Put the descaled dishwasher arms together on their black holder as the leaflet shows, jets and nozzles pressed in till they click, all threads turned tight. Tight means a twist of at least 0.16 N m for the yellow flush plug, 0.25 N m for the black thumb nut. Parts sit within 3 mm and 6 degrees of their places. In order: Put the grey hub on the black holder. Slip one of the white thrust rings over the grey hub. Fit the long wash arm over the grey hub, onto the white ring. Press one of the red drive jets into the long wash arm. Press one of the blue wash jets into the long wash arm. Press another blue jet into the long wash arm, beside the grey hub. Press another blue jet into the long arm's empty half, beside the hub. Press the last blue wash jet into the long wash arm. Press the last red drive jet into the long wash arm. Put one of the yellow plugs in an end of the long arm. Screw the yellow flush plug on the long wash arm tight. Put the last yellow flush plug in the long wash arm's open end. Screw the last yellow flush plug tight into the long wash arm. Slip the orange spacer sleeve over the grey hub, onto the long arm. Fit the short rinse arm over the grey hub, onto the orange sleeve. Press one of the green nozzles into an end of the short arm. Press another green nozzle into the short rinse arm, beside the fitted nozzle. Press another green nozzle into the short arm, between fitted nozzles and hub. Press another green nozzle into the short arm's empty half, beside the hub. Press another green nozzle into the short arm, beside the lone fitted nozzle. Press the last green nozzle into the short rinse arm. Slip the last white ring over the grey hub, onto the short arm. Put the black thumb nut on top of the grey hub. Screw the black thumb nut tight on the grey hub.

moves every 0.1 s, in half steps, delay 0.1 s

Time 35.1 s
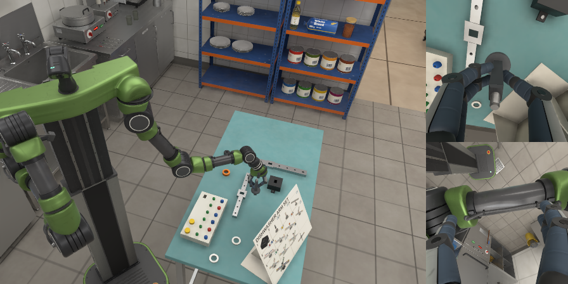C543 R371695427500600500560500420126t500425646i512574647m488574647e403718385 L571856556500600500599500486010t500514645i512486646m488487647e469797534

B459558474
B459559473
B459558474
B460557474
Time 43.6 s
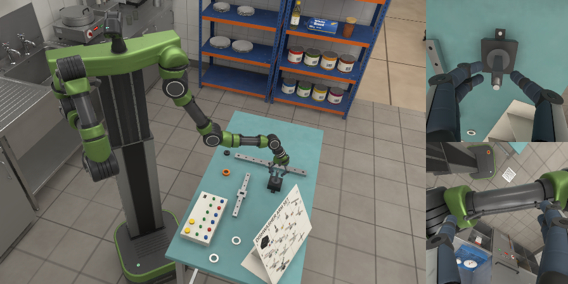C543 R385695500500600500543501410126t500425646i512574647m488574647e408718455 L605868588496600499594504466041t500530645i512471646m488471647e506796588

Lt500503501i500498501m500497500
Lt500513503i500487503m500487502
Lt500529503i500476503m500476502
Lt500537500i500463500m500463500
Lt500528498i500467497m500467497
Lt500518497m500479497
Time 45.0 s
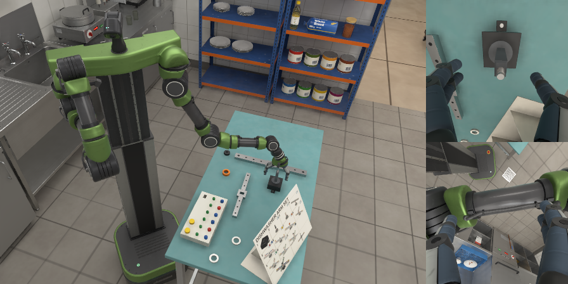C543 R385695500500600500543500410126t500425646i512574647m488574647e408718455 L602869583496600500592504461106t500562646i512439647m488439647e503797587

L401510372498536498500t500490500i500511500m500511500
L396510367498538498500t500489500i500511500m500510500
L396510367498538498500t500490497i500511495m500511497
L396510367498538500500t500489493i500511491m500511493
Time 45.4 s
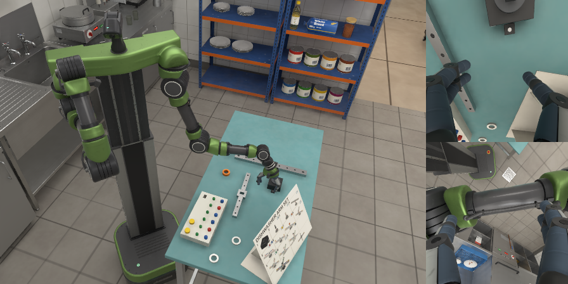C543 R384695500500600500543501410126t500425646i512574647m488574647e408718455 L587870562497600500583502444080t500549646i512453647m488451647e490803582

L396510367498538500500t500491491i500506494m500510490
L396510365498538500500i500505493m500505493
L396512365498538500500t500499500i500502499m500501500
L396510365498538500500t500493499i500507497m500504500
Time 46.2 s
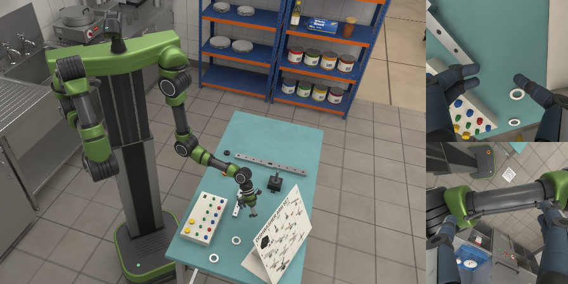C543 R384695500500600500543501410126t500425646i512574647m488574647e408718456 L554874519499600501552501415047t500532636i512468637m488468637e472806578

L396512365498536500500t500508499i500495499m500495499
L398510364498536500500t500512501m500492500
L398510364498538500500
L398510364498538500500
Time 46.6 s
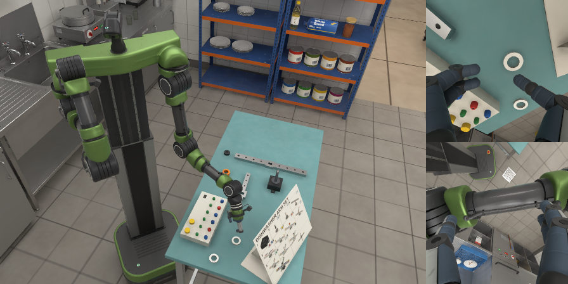C543 R384695500500600500543500410126t500425646i512574647m488574647e408718456 L538876497500600501534501406051t500535635i512466636m488466635e472806575

L398510364498538500500
L400512368498536500500
L405516374498534500500
L421520396498528500500
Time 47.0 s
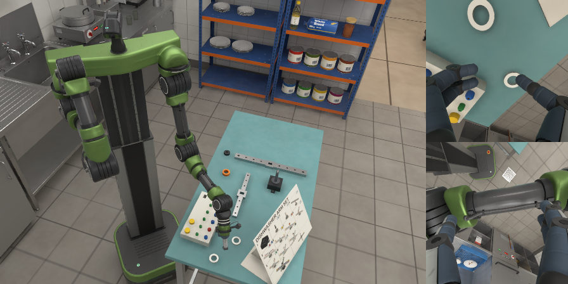C543 R384695500500600500543500410126t500425646i512574647m488574647e408718456 L522878476500600501514501401055t500537635i512465635m488465636e474804566

L446524428498520500500
L468520461498512500500
L484512483
hold
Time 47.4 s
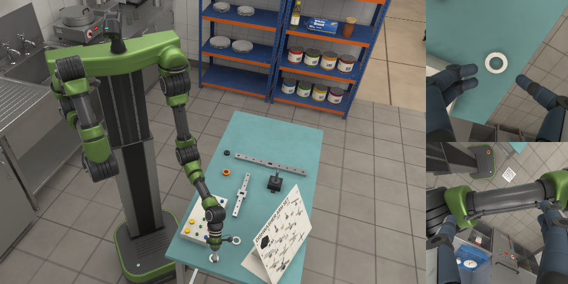C543 R384695500500600500543501410126t500425646i512574647m488574647e408718456 L513882464500600501502501400055t500537635i512465635m488465636e475802556

hold
hold
hold
hold
hold
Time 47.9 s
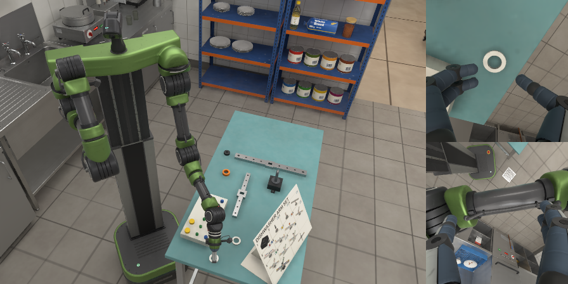C543 R384695500500600500543500410126t500425646i512574647m488574647e408718456 L513882463500600500502500400055t500537635i512465635m488465636e475801556

L500500502
hold
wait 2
L501514506
L503532510
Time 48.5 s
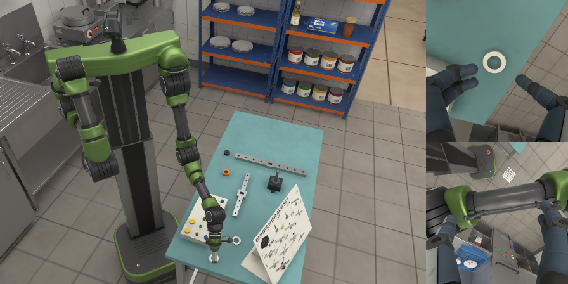C543 R384695500500600500543501410126t500425646i512574647m488574647e408718455 L513883463500600500502500400055t500537635i512465635m488465636e475801556

L503554512
L503564512
L501558510
L501542506
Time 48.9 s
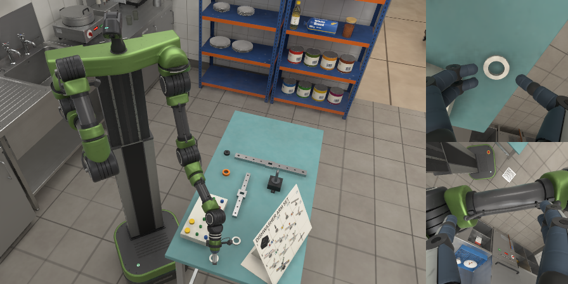C543 R384695500500600500543500410126t500425646i512574647m488574647e408718455 L513890465500600500502500400055t500537635i512465635m488465636e477801554

hold
hold
hold
hold
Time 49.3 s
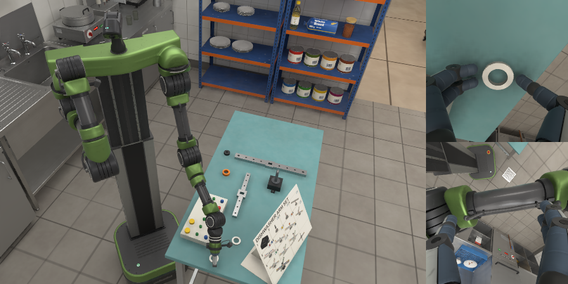C543 R384695500500600500543501410126t500425646i512574647m488574647e408718455 L513895465500600500502500400055t500537635i512465635m488465636e478799552

hold
L498500502
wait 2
Lt500496495i500504495m500504495
Lt500495495i500505495m500505495
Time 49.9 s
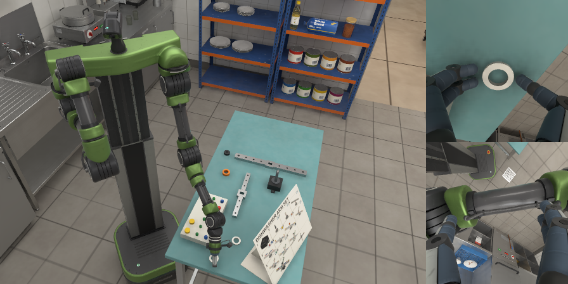C543 R384695500500600500543500410126t500425646i512574647m488574647e408718455 L513895465500600500502500400055t500537635i512465635m488465636e478799552

hold
Lt500496498i500504499m500504499
Lt500497499i500505500m500505500
Lt500495500i500505500m500505500
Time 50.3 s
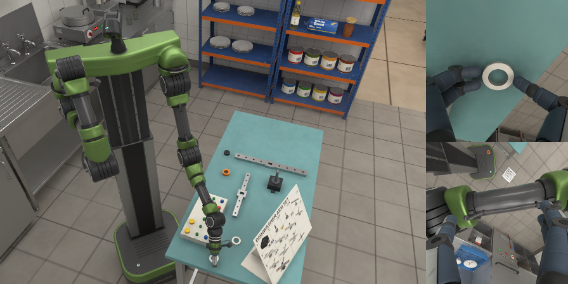C543 R384695500500600500543501410126t500425646i512574647m488574647e408718455 L513895465500600500502500400043t500531630i512471631m488471631e478799552

Lt500495500i500505500m500505500
Lt500495500i500505500m500505500
Lt500495500i500505500m500501500
Lt500498500i500500499
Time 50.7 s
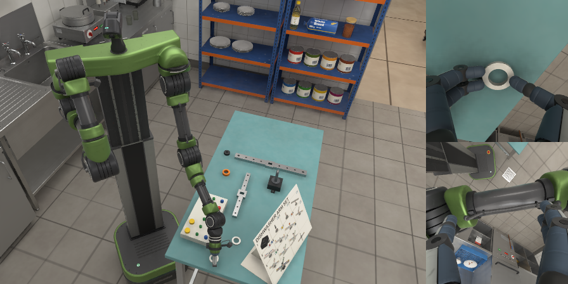C543 R384695500500600500543500410126t500425646i512574647m488574647e408718455 L513895465500600500502500400034t500526630i512476631m488475631e478799552

Lt500498499i500502499m500502499
Lt500496498i500504498m500504498
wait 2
L498494504
L498488504
L500482502
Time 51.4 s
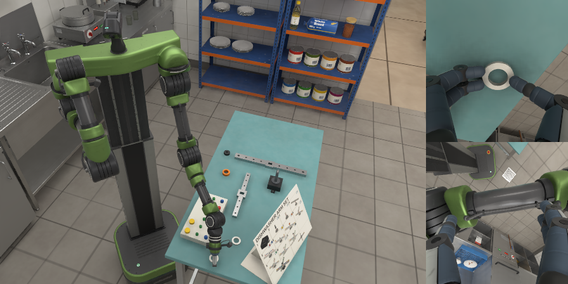C543 R384695500500600500543501410126t500425646i512574647m488574647e408718455 L513895465500600500502500400034t500526630i512475631m488475631e478800552

L500476500
L500462502
L498442502
L498408502
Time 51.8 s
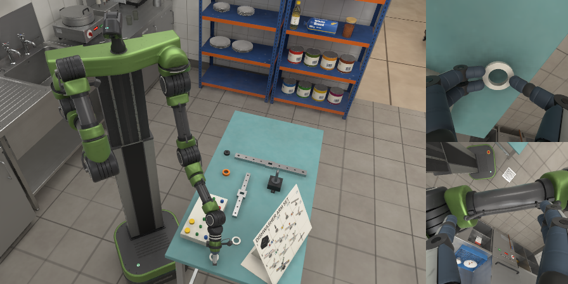C543 R384695500500600500543501410126t500425646i512574647m488574647e408718455 L513891465500600500502500400034t500526630i512476631m488475631e477800554

L500374500
L500352502
L503344506
L516364527500494500500
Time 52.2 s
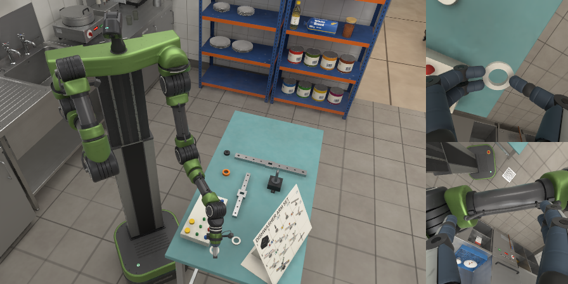C543 R384695500500600500543501410126t500425646i512574647m488574647e408718455 L513872465500600499502499400034t500526630i512476631m488475631e474803559

L534392549502488500500
L557434583502480502500
L578464608502474502500
L589486625500470502500
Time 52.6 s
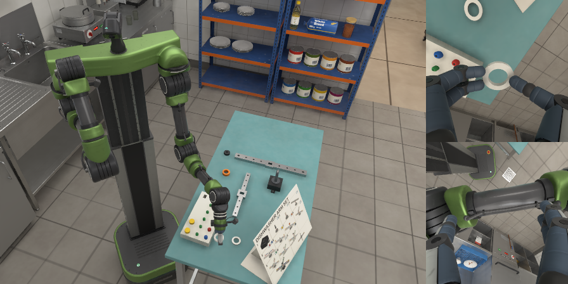C543 R384695500500600500543501410126t500425646i512574647m488574647e408718456 L519855473500600500509500400034t500526630i512476631m488475631e473804564

L594494632500470500500
L596498634500468498500
L596500634502468498500
L596500634502468500500
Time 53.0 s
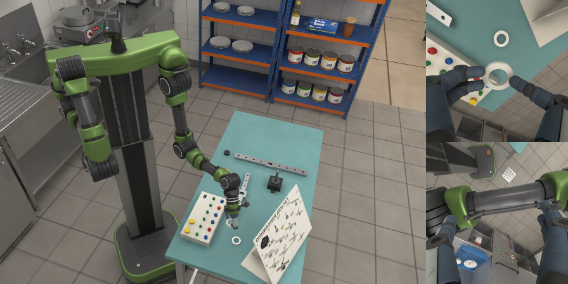C543 R384695500500600500543500410126t500425646i512574647m488574647e408718455 L535854494500600499526499403034t500526630i512476631m488475631e471806573

L596500632502468500500
L596500634502468500500
L596500634502468500500
L596498634502468498500
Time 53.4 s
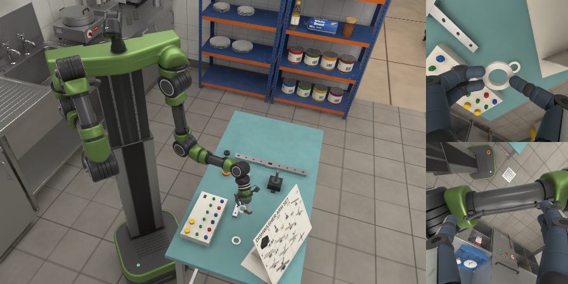C543 R384695500500600500543501410126t500425646i512574647m488574647e408718455 L550855515499600499543500410034t500526630i512476631m488475631e471806578

L596498634502468498500
L596498634502468498500
L596498634502468500500
L598498634502468500500
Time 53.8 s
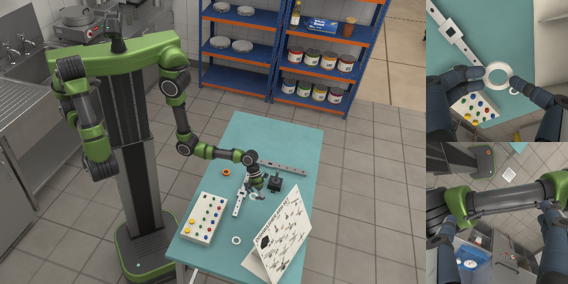C543 R384695500500600500543500410126t500425646i512574647m488574647e408718455 L566855536500600499558500418034t500526630i512476631m488475631e474806580

L598498634502468500500
L596498634502468498500
L596498634502468498500
L596498634502468498500
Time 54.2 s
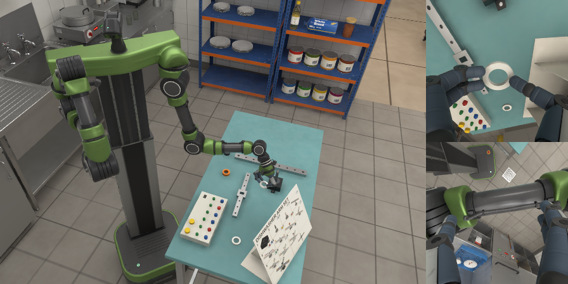C543 R385695500500600500543500410126t500425646i512574647m488574647e408718455 L582855557499600499571500430034t500526630i512476631m488475631e483804581

L596498632502468498500
L592500629502468500500
L583504619500470500500
L562508593500478500500
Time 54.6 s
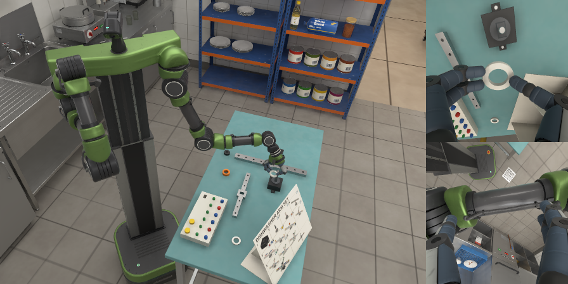C543 R385695500500600500543500410126t500425646i512574647m488574647e408718455 L598855578499600500583500444034t500526630i512476631m488475631e495801585

L542512563502484498500
L521508534502492498500
L507504515
hold
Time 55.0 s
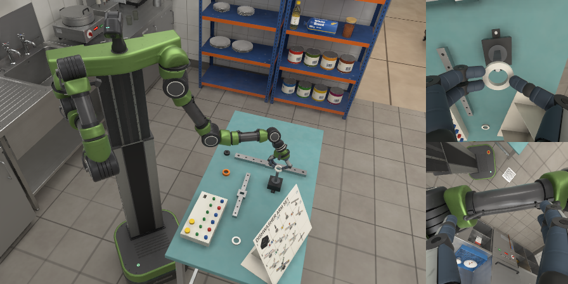C543 R385695500500600500543500410126t500425646i512574647m488574647e408718455 L605857588499600500587501451034t500526630i512476631m488475631e504797589

hold
hold
hold
hold
hold
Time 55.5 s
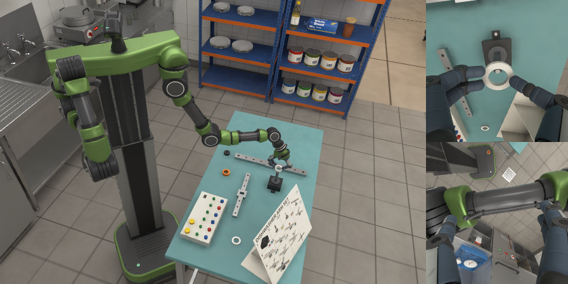C543 R385695500500600500543501410126t500425646i512574647m488574647e408718455 L605857589500600500587500451034t500526630i512476631m488475631e504797589

L496496500
hold
hold
L496498500
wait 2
L498500500
L496504500500500498500
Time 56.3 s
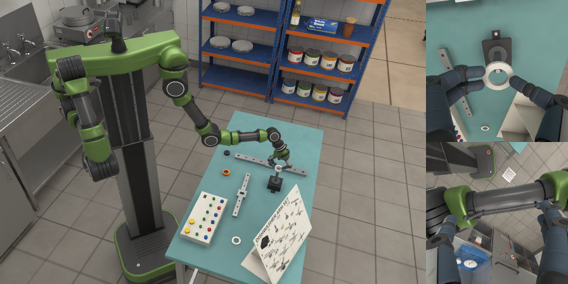C543 R385695500500600500543500410126t500425646i512574647m488574647e408718455 L605857588500600500587500451034t500526630i512476631m488475631e504797589

L496508502500500496500
L496512502
L496512502500500496500
L496514500t500495498m500503500
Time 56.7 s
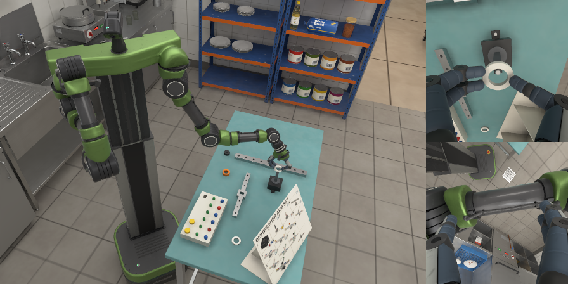C543 R385695500500600500543501410126t500425646i512574647m488574647e408718455 L605859589501600500587499451034t500526630i512476631m488475631e503797589

L496514500
L498514500500500498500
L498512500
L498512502
